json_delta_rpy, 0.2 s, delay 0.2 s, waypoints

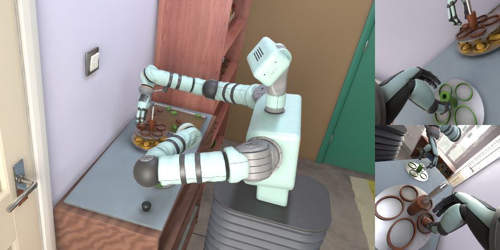R 585 -209 122, -1 1 -100, -1 100 1, 23, tips 13 21 104, 18 57 105, 3 58 105. L 416 7 86, 1 -14 -99, -100 -4 0, 45, tips 13 -10 104, 18 -68 105, 3 -68 105. Base. Camera 94 1142 948, 18 -85 -50, -95 -27 12

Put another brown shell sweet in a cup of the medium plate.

{"right": {"position": {"x": 0.2, "y": 0.2, "z": 9.2}, "rotation": {"roll": 0.1, "pitch": -0.3, "yaw": -0.7}, "thumb": {"thumb_x": 0.1, "thumb_y": -0.2, "thumb_z": 0.0}, "index": {"index_x": 0.0, "index_y": 0.1, "index_z": 0.0}, "middle": {"middle_x": 0.0, "middle_y": 0.2, "middle_z": -0.1}}, "left": {"position": {"x": 0.0, "y": -0.3, "z": 0.0}, "rotation": {"roll": -0.3, "pitch": 0.0, "yaw": -0.3}, "thumb": {"thumb_x": 0.1, "thumb_y": 0.6, "thumb_z": 0.0}, "index": {"index_x": -0.1, "index_y": 0.2, "index_z": -0.1}, "middle": {"middle_x": 0.0, "middle_y": 0.8, "middle_z": 0.0}}, "base": {"forward": 0.0, "left": 0.3, "turn_left": 0.0}}
